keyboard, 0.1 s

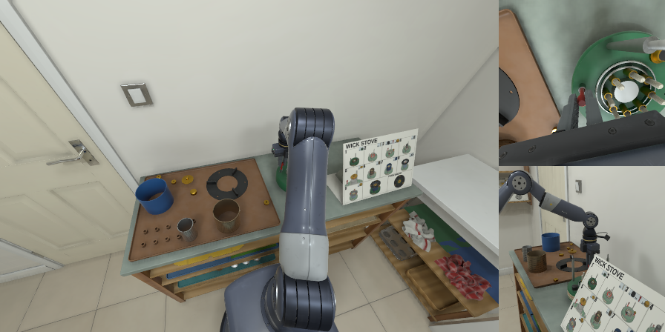R 165 631 642, 0 100 -1, 96 0 26, 13. Base. Head -16 45. Camera 747, 0 71 70, 100 0 0

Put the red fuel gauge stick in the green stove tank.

> f4 x13
